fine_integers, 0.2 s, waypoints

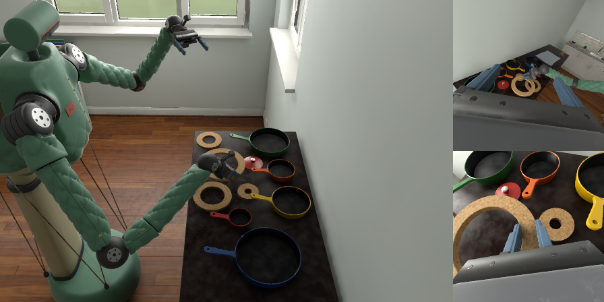R 831 -85 91, 59 43 -68, 59 -81 1, 29. L 653 302 511, 49 -84 -24, -85 -52 7, 110. Camera 709 -1316 1267, 5 76 -65, 100 -5 2
83060,-8501,9101,-25470,-8329,-11074,2899,65345,30212,51060,18323,-9642,13723,11000

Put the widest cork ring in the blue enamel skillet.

84682,-13500,9821,-25529,-8246,-11095,0,65350,30233,51053,18324,-9648,13732,11000
